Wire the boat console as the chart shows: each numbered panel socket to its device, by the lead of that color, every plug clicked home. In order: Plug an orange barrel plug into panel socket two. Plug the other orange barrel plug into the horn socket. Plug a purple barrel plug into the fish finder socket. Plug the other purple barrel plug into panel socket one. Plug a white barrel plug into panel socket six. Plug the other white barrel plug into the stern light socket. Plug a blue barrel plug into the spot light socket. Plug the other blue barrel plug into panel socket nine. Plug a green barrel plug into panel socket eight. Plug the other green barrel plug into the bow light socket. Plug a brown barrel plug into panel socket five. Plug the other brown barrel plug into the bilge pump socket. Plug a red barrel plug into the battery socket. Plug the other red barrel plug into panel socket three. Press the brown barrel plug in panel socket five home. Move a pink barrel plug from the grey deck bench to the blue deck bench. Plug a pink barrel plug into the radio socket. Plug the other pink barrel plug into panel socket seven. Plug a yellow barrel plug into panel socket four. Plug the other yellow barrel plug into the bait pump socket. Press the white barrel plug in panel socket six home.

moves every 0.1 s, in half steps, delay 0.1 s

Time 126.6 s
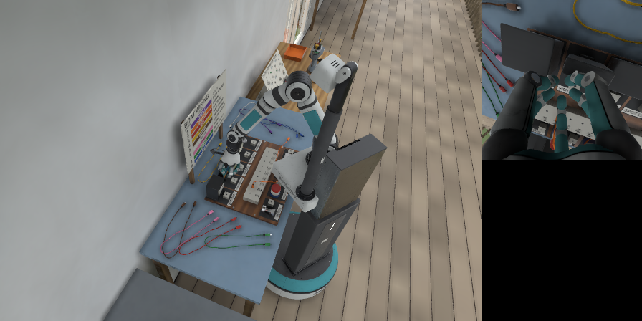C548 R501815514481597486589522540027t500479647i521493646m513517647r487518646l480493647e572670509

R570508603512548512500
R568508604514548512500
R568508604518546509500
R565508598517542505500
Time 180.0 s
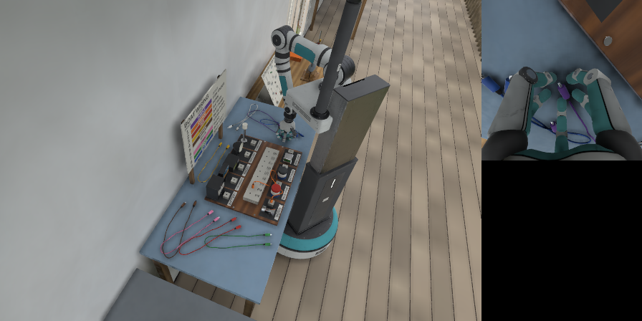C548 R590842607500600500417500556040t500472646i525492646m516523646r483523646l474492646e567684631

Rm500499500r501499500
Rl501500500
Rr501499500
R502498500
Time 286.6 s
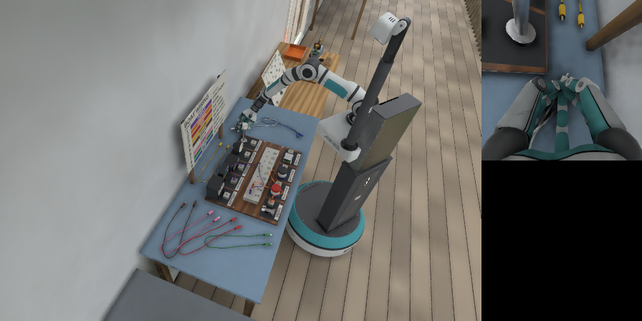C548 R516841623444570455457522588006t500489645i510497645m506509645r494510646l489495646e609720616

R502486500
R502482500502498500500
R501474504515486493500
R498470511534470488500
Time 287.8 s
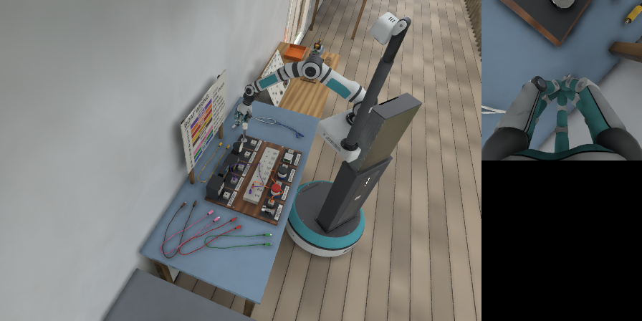C548 R516830630477597498418482555009t500488646i511496647m507510647r492511647l488495647e607708600

R505498507549464491500t500503498r503496497l505503497
R507500507549464491500i496501498
R507502507547464491500t500502499
R509506504543462492500
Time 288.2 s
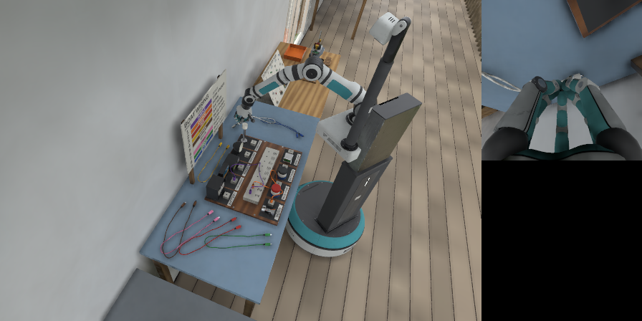C548 R516830633480594528406474522008t500489646i510497646m507509646r493511646l489495646e605706593

R511510504539460493500
R511512506538458495500m498497498
R511514506534456496500
R509514502528458495500
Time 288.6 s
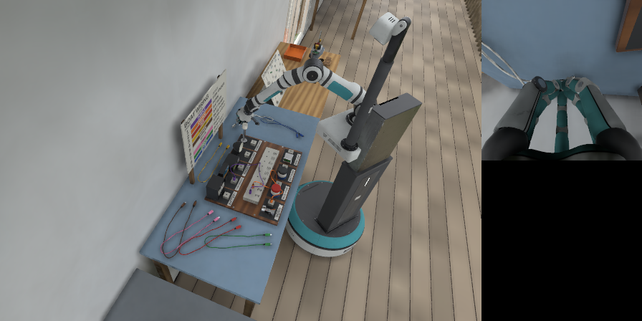C548 R518832635473584547404477485008t500488646i510497646m507509646r493511646l489495646e605706590

R506508501516474497500
R504502499506490499500
hold
hold
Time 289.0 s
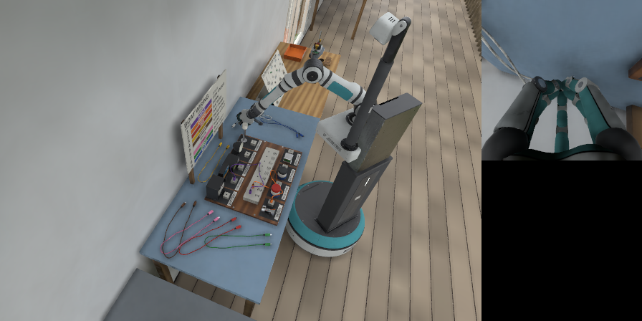C548 R518834635466580550407481467008t500488646i510497646m507509646r493511646l489495646e604706590

hold
hold
hold
R516494497
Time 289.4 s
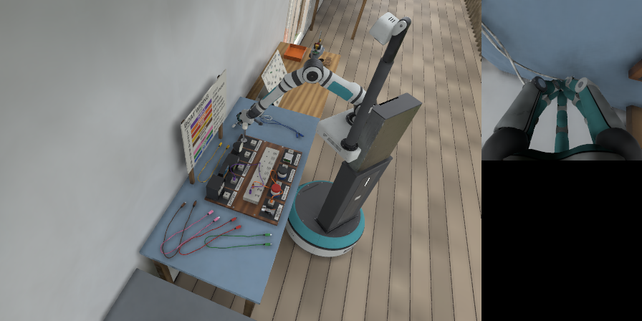C548 R518834635466580550407481467008t500488646i510497646m507509646r493511646l489495646e604706590

R531492494
R545492492
R551494491
R553498490
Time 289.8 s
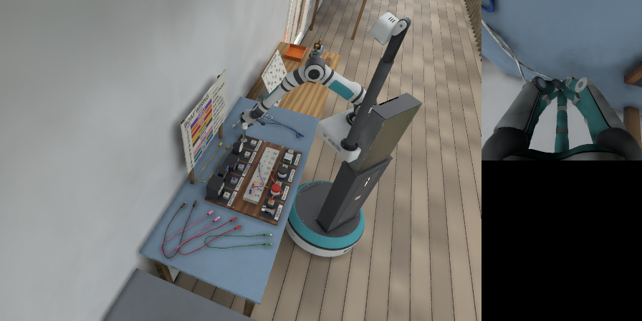C548 R524833634466580550407481467008t500488646i510497646m507509646r493511646l489495646e606702589

R549502491
R537502493
R528502495
R516502497
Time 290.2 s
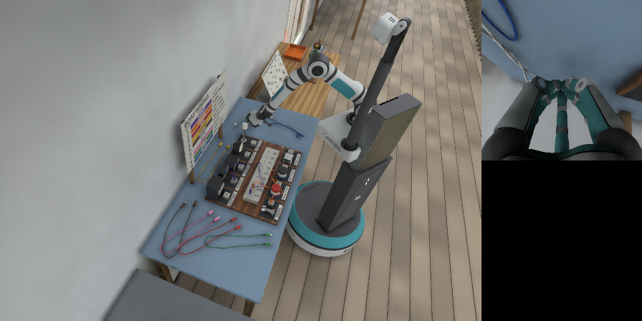C548 R533833632466580550407481467008t500488646i510497646m507509646r493511646l489495646e609698589

hold
R504498499
hold
hold
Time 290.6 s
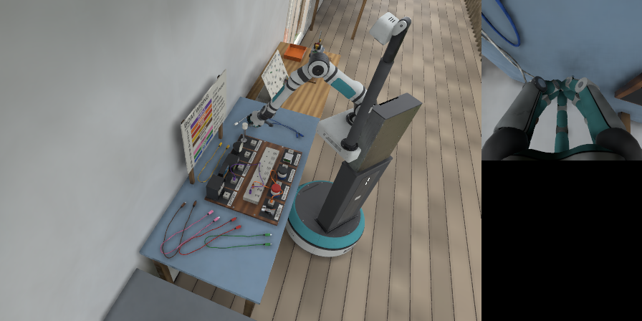C548 R535834632466580550407481467008t500488646i510497646m507509646r493511646l489495646e609697589

R499498486518500497500
R497500474535500494500
R498504476541498492500
R500508490539496493500
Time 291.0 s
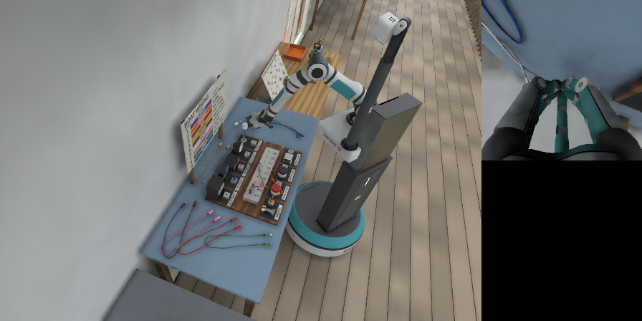C548 R535834630468574559407488465008t500488646i510497646m507509646r493511646l489495646e607700584

R504510497524496496500
R506510499508500499500
R507510493497502496500
R509512484489502494500
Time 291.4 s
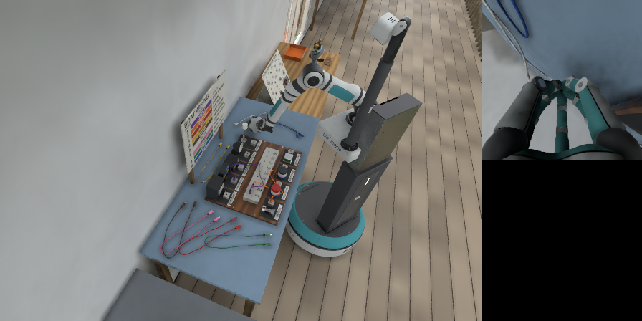C548 R535836629470563571407498463008t500488646i510497646m506509646r493511647l489495646e602707580

R511508484475506488500
R514504485463508484500r505495497
R511502492457508486500
R506504499457506488500l508503496
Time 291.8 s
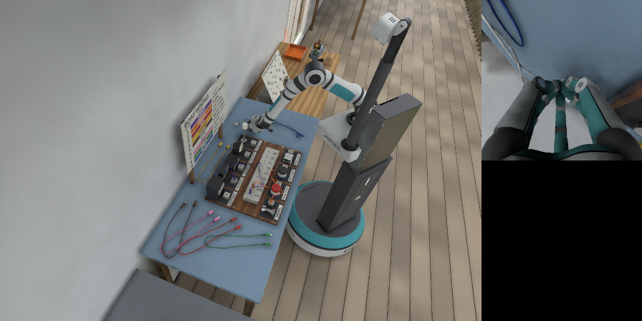C548 R536837626477575562406499466010t500489646i510497646m505509646r488512648l485495648e605703581

R502504502459504489500
R503506504462504491500t500503498i495502497m498496497r508493495l509505495
R501506506464504490500l508505496
R502506510463502488500
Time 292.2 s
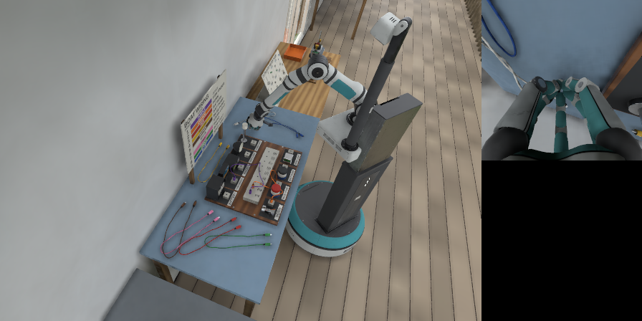C548 R536835625485591539405497470008t500489646i510497646m505509645r490511647l488493646e608699588

R502506510461502487500r506494496
R502506510461502485500i496501498
R500506510458500483500
R498506513458500481500
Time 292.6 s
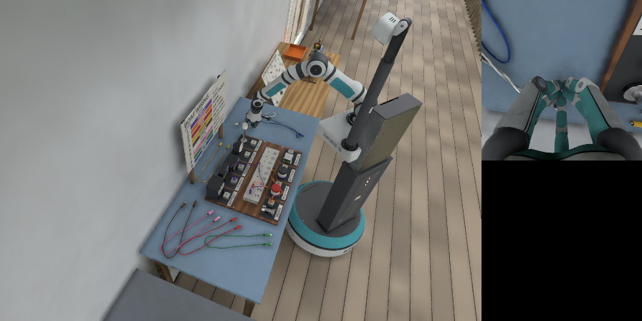C548 R536834626495599514404499473006t500489645i510497645m505509645r492511646l489494646e609701595

R496508513459500477500
R498510511470500483500
R499512508496500501500
R501512506512500508500
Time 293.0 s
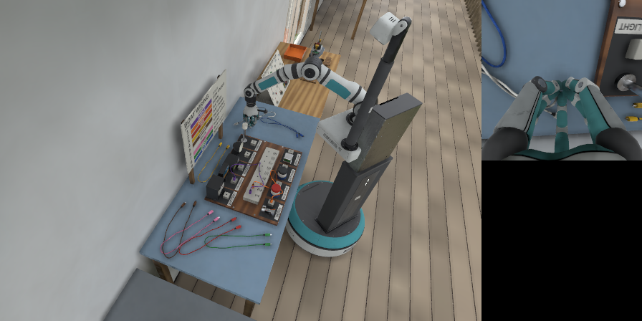C548 R534834628508599488404505472006t500489645i510497646m505508645r493511646l490495645e606712604

R504510501509500506500t500502499m498496498
hold
hold
hold
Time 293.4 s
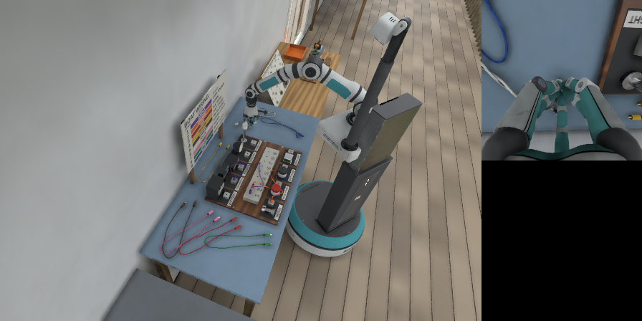C548 R533834629503600495404502473006t500490645i510497646m505509645r493511646l490497645e607709603

hold
hold
R502506502
R499504506
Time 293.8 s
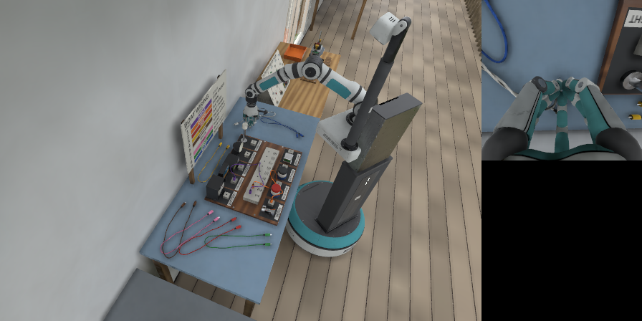C548 R533834629503600495404502473006t500490645i510497646m505508645r493511646l490497645e607709603

R496506513
R495510515
R495512517
R493510518
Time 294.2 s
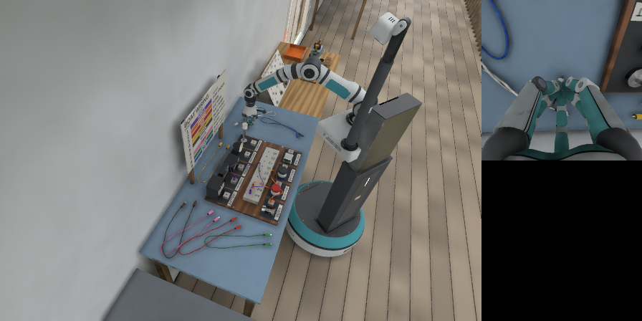C548 R532836632504600494404502472006t500489645i510497646m505508645r493510646l489496646e606712604

R493512516t500501499i497501498m499498499r503497498l503501498
R494512511t500498501i501499500m502501501r501500500l499500500
R496506509t500493502i507498501m505506502r497505501l494498501
Rt500490501i510497501m506509501r495507500l491497500
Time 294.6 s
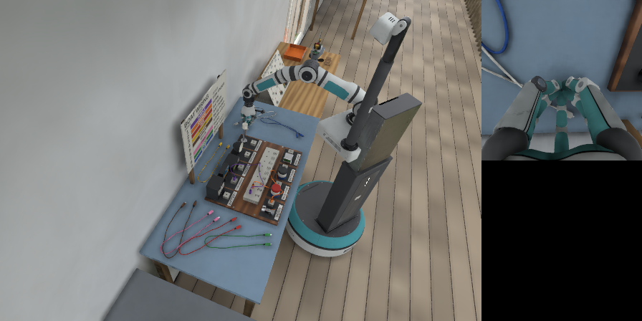C548 R530839635504600494404502473007t500488645i511496646m506509645r492510646l488496646e605717606

R502498502m505507500
hold
R502498500
Rm501501501l499500501
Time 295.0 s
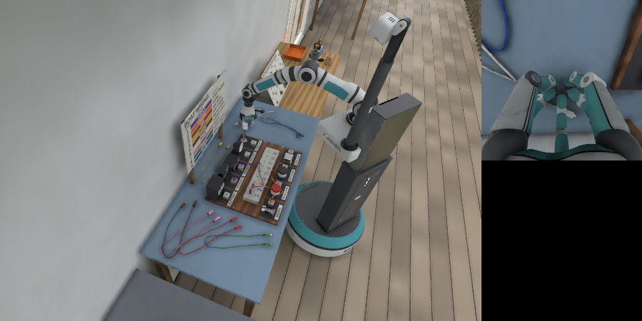C548 R529839636504600494404502473025t500479646i520494647m512516646r488516646l480493646e605718606

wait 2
R502496500
R502492500
R502488500
R504482497
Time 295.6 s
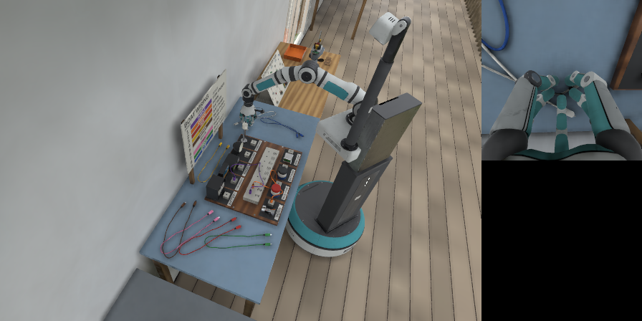C548 R529838636504600494404502473027t500479646i521493647m512518647r488517646l479493647e605718606

R504474497
R502464500
R502460500
R502456500
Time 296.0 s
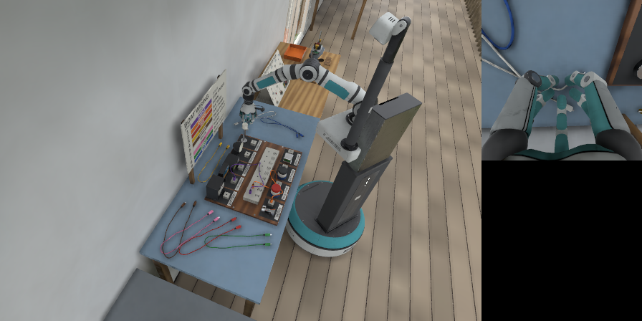C548 R529833636504600494404502473027t500479646i521493647m512518647r488517646l479493647e606714606

R504458499
R504474499
hold
hold
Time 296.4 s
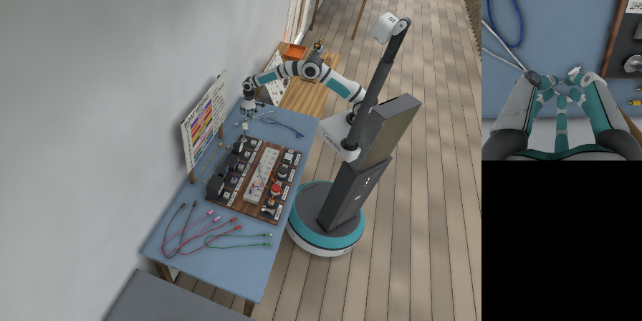C548 R529826636504600494404502473027t500479646i521493647m512518647r488517646l479493647e607710605

hold
hold
R502462500
R502432500
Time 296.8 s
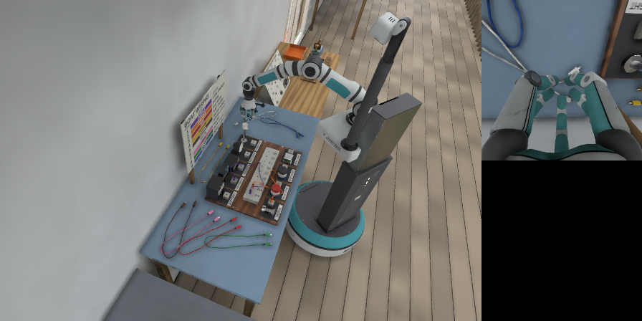C548 R529825636504600494404502473027t500479646i521493647m512518647r488517646l479493647e607710605

R504448499
R504484497
R502498500
hold
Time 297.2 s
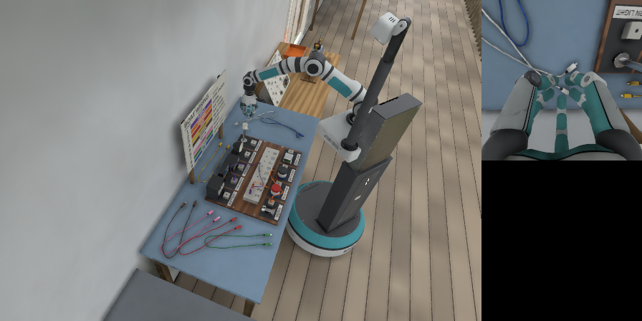C548 R529817636504600494404502473027t500479646i521493647m513518647r488517646l479493647e610705604

hold
hold
B500504500
B500514500
B499526499
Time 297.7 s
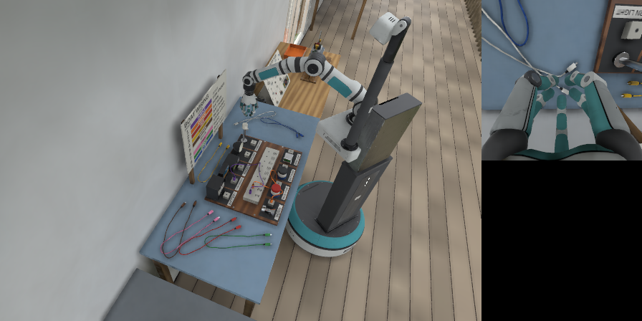C548 R529817636504600494404502473027t500479646i521493647m513518647r488517646l479493647e609705604

B499534499
B499533499
B499523500
B500510500
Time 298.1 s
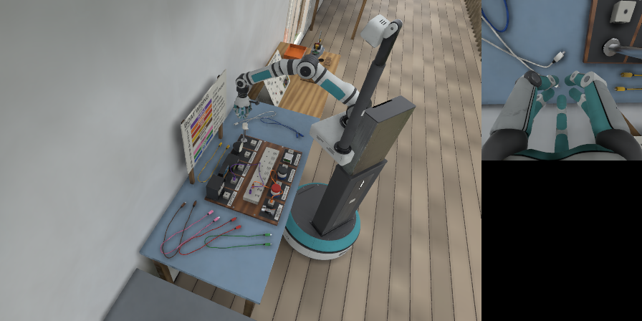C548 R517817629504600494404502473027t500479646i521493647m512518647r488517646l479493647e598705597

hold
hold
hold
hold
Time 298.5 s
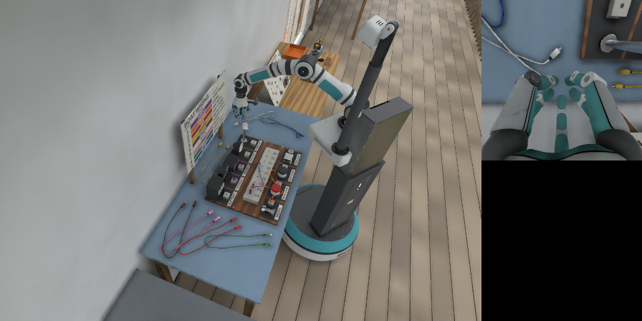C548 R516816629504600494404502473027t500479646i521493647m512518647r488517646l479493647e596705596

hold
hold
hold
R508498513491518506500
